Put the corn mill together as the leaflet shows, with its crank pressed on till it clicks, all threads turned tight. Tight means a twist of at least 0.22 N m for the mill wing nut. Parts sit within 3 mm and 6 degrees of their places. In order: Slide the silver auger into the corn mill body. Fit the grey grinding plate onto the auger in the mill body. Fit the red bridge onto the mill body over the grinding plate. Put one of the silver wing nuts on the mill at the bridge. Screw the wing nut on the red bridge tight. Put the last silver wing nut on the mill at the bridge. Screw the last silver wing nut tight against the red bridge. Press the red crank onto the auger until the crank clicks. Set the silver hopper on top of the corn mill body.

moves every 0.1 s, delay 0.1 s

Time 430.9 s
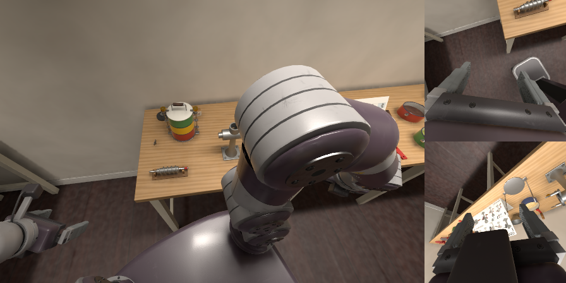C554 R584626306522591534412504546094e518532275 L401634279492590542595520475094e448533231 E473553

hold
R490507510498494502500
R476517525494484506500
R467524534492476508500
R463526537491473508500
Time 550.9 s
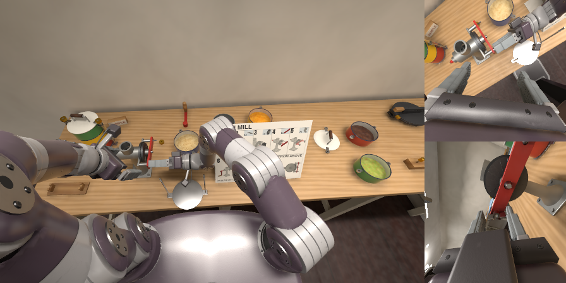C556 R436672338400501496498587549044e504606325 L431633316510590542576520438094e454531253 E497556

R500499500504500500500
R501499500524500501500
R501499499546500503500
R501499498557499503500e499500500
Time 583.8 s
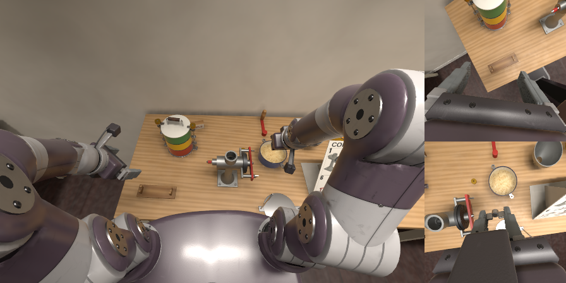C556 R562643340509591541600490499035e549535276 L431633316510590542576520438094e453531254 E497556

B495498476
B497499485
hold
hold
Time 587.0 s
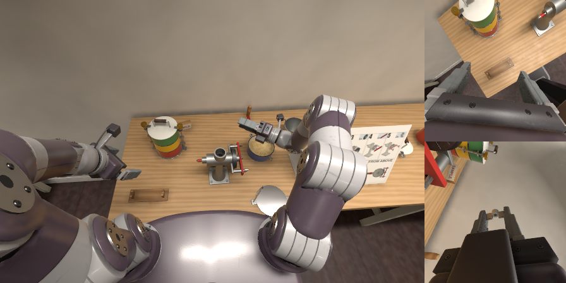C556 R530651375413501549478410463035e571586323 L431633316510590542576520438094e453531253 E497556

R503512493517492501500
R503511494517492501500
R503511493517492501500
R503511493517492501500
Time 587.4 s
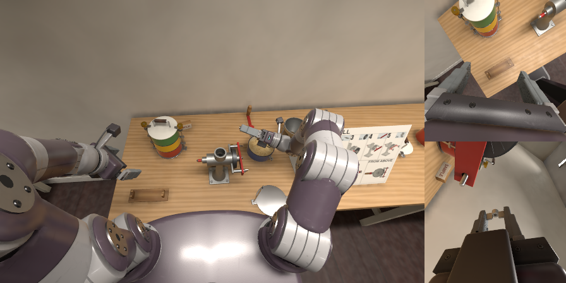C556 R532656372407489535486422439035e574601326 L431633316510590542576520438094e453531253 E497556

R502511494517493501500
R502509494515493500500
R501508494514494500500
R501507495513494499500
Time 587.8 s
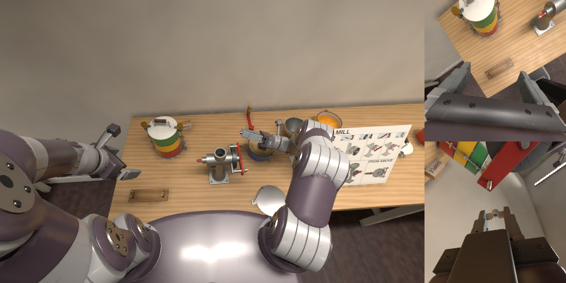C556 R533662369404481519496441419035e575615327 L431633316510590542576520438094e453531253 E497556

R501507495513494499500
R502507494513494500500
R502507495513495500500
R501504496508497500500
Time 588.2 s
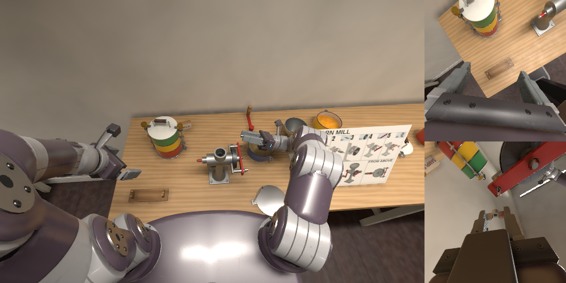C556 R534665368402479507502456410035e574621328 L431633316510590542576520438094e453531253 E497556

hold
hold
hold
R502505493500500499500
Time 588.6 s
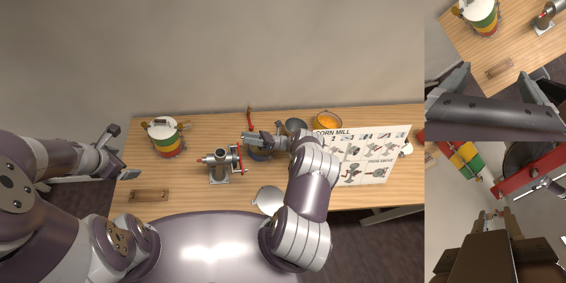C556 R534666367402479503505462407035e574624328 L431633316510590542576520438094e453531253 E497556

R504511486500499499500
R504512485
R502509487
R501508488
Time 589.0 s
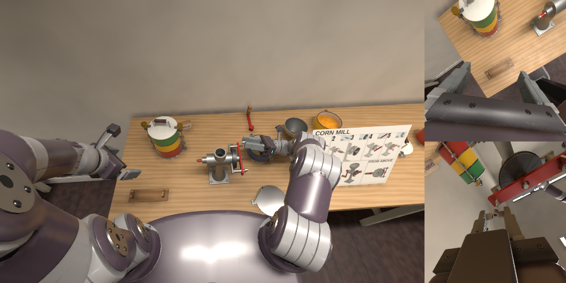C556 R536671362402480503505462407035e576626326 L431633316510590542576520438094e453531253 E497556

R500507489
hold
R499504491
hold
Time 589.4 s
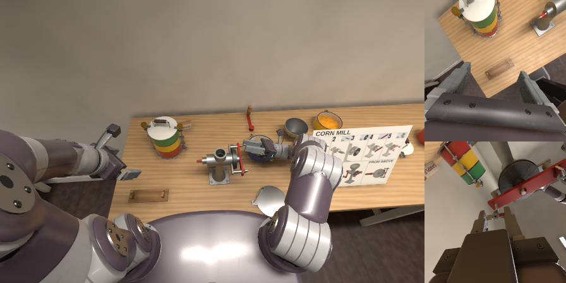C557 R536673360402479504504463407035e576627324 L431633316510590542576520438094e453531251 E497556

hold
R499499497500498499500
R499498501499499499500
R499498503496498497500
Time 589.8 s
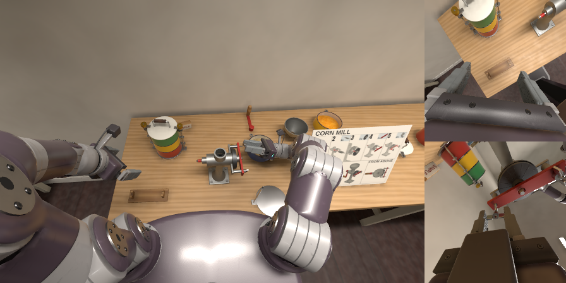C556 R536673360402480504504462407035e576627325 L431633316510590542576520438094e453531252 E497556

R500498503491497495500
R501499502488495493500
R501500500486493492500
R501499498486492491500
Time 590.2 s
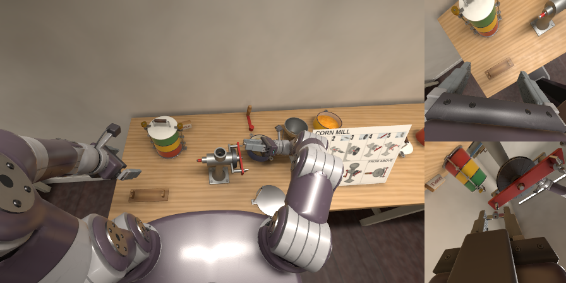C556 R537672362401487501506449414035e577624326 L431633316510590542576520438094e453531253 E497556

R501500497485493491500
R501500496486493491500
R500500496486493491500
R500500497486493491500
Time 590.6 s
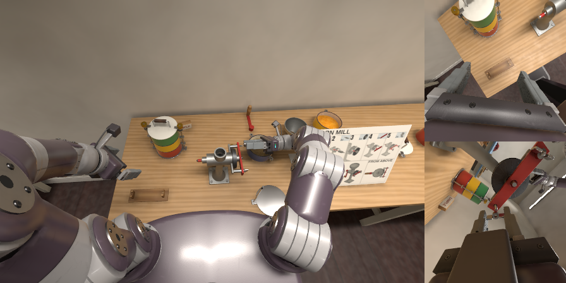C556 R537673361400500491506431428035e577620328 L431633316510590542576520438094e453531253 E497556

R500500496485493491500
R500500496486492491500
R500500496487493492500
R500500497492496495500
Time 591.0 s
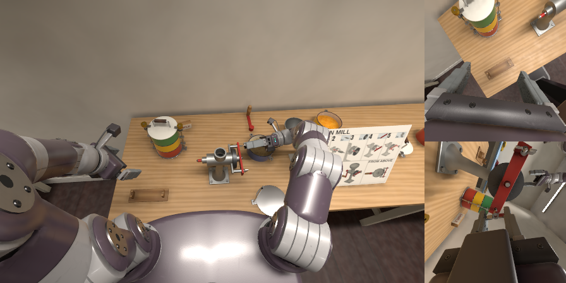C556 R538673360402509480503416445035e575617330 L431633316510590542576520438094e453531253 E497556

hold
hold
R498499498
R496498498
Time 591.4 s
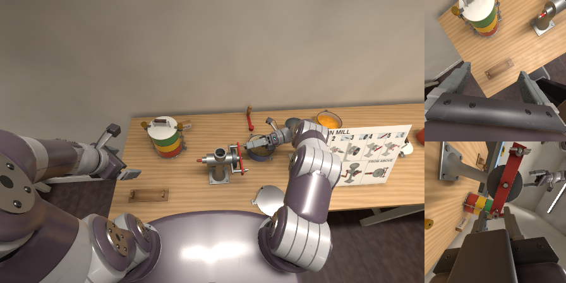C556 R538673359403511477502414450035e575617330 L431633316510590542576520438094e453531253 E497556

R495498498
R495499499
R496499499
R496499498
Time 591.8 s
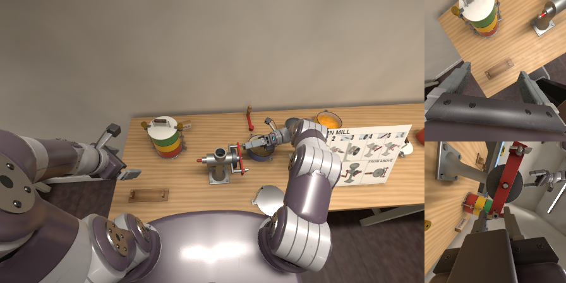C556 R536673359403511477502414450035e574616330 L431633316510590542576520438094e453531253 E497556

hold
hold
hold
R498499499509499501500
R498499499519499502500
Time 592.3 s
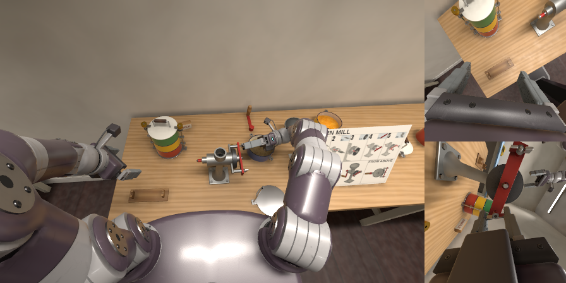C556 R535673359403511478502414448035e573615330 L431633316510590542576520438094e453531253 E497556

R498499498523500502500
R498498498523500502500e501487500
R498498498523500502500
R498498498522499502500
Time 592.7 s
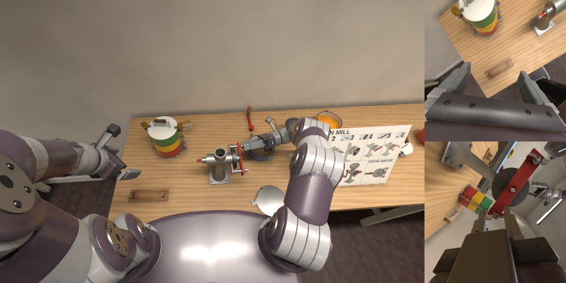C556 R534674359403516481504433426035e574612330 L431633316510590542576520438094e453531253 E497556

R498498498521499502500
R497497497519500502500
R496497497512500502500
R496497497505499501510
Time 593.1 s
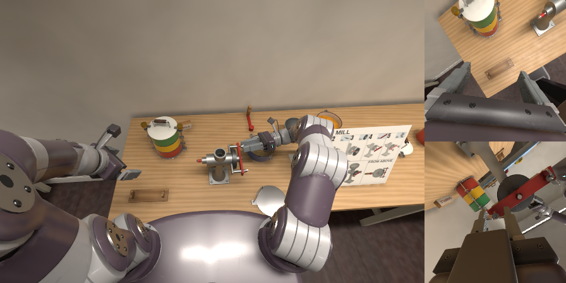C556 R534674359403519486505459409035e574608328 L431633316510590542576520438094e453531252 E497556

R496497497501499501509
hold
hold
R500500500499500501500
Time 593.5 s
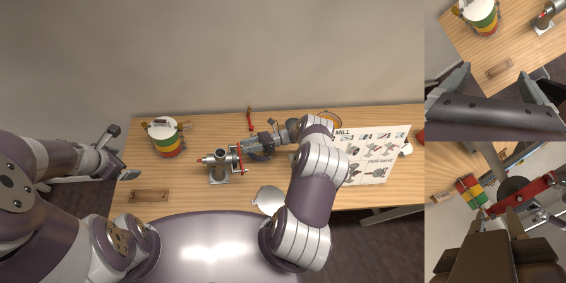C556 R533673359403519487506464407044e573608329 L431633316510590542576520438094e453531253 E497556

R500499500499503507500
R499498499499506514500
R499498498499507517500
R500499499499507517500
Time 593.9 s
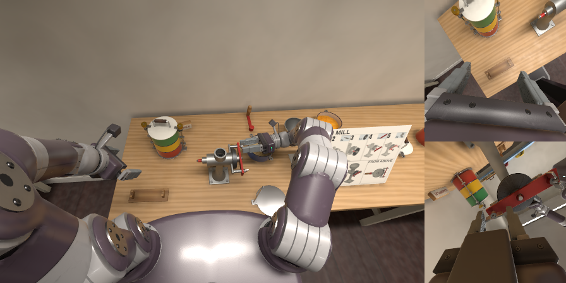C556 R533673359401509490506463407044e574612328 L431634316510590542576520438094e453531253 E497556

R500499500499507517500
R500499499499507517500
R500499499499505511500
hold
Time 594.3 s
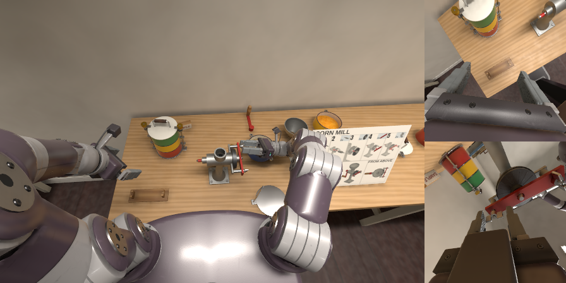C556 R533673359402482501506463407044e575626327 L431634316510590542576520438094e453531253 E497556

hold
R499499498
R499499499501500500500
R499499499507500500500
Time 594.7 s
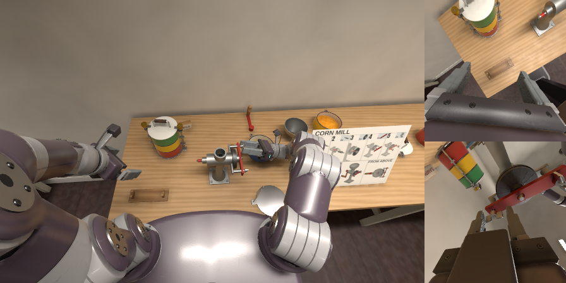C556 R533673359402480502506463407044e575626327 L431634316510590542576520438094e453531253 E497556

R499499499512500501500
R499499499514500501500
R499499500514500501500
R500499500509500501500
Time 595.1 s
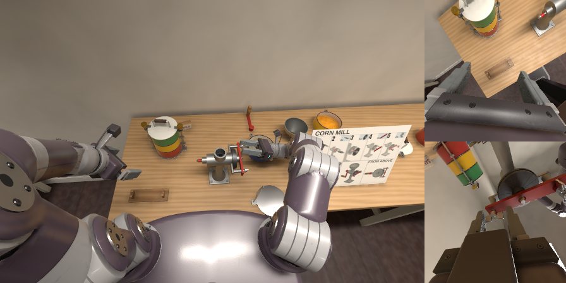C556 R533673359402479498506479402044e574628327 L431634316510590542576520438094e453531253 E497556

hold
R500499498501500500500
R499499498501500500460
R499499499500500500460
